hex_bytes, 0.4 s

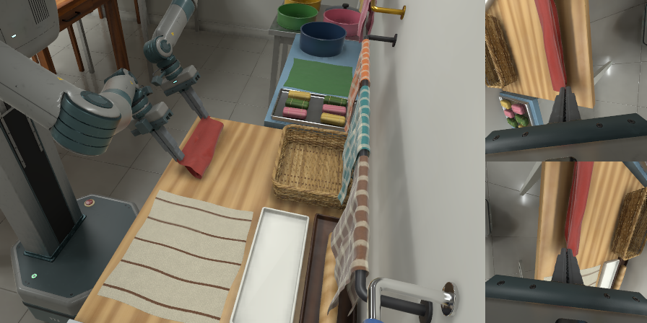R -170 739 844, 53 84 -14, 81 -55 -21, 2. L -113 746 1072, 53 84 -14, -81 54 21, 2. Base. Camera 1616, 2 67 75, 100 -3 0

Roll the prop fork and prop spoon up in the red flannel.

7FC6A88CA61B7FD7F8FFF8049328919F78097FEFFF800800800
